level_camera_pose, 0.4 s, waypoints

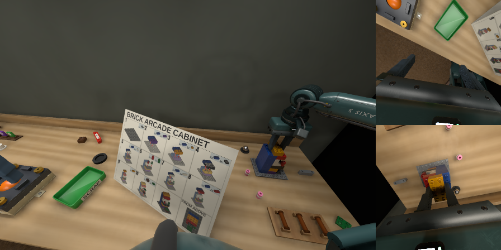R 346 363 350, 1 100 1, -99 0 14, 30. L -435 253 147, 1 100 1, 99 -1 14, 110. Base. Camera 1354, 0 59 80, 100 0 0
R586591338501600501401500514030 L391563287501600501599499514110 B500500500

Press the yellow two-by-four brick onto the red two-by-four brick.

R586591338500600501401500514045 L391563287500600500599500514110
